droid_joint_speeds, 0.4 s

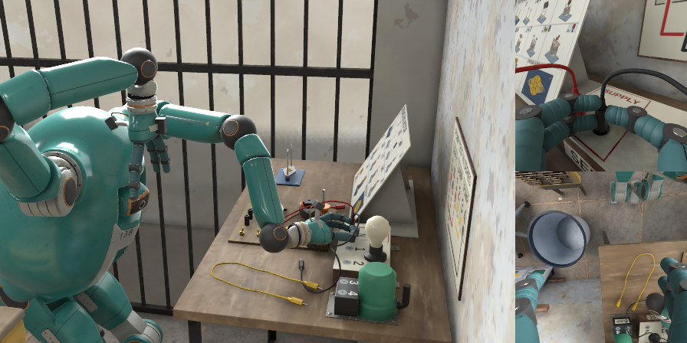R joints 28 134 40 121 -34 93 147, 295 -224 307, 0 0 -100, 0 100 0, 126, tips 0 -75 146, 12 74 147, -12 74 147. L joints 125 13 -130 66 -130 93 44, 701 109 73, 76 64 -11, 64 -76 -4, 4, tips 0 12 130, 12 -8 131, -12 -10 131. Torso joints 383. Base. Camera 777 -1304 778, -21 91 -37, 98 22 -1

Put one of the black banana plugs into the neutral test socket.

[0.02, -0.01, 0.00, 0.02, 0.00, 0.01, 0.02, 0.00, 0.000, 0.000, 0.000, 0.000, 0.000, 0.000, 0.000, 0.000, 0.000, 0.09, 0.06, 0.02, 0.12, 0.02, 0.03, 0.00, 1.00, 0.000, 0.008, 0.006, 0.000, -0.007, 0.005, 0.000, -0.006, 0.003, 0.000, 0.000, 0.000, 0.000]
